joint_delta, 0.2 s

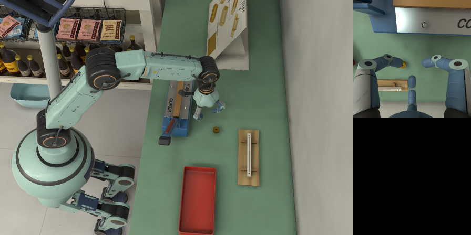R joints -16 23 80 -4 66 -41, 516 145 84, 1 -1 -100, 52 86 -1, 43, tips 0 -29 133, 25 15 133, -25 15 133. Torso joints 144. Base. Camera 512 -677 1334, -7 53 -84, 100 8 -4

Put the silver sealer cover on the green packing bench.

R460458548492500793501t500500500i500500500m500500500 B500500500
